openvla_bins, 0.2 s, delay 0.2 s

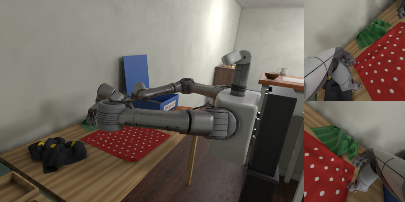R -186 98 1518, 0 96 26, -86 -14 49, 62, tips 12 12 134, 25 90 136, 6 90 135, -11 91 132. L -310 136 1182, 3 98 22, 79 11 -60, 63, tips 12 -11 134, 25 -90 135, 7 -90 135, -11 -91 131. Base. Camera 1426, 7 -95 -31

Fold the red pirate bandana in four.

127 130 130 130 127 131 153 128 128 128 128 128 128 128 128 128 128 128 128 114 138 136 131 122 130 154 128 128 128 128 128 128 128 128 128 128 128 128 128 128 128
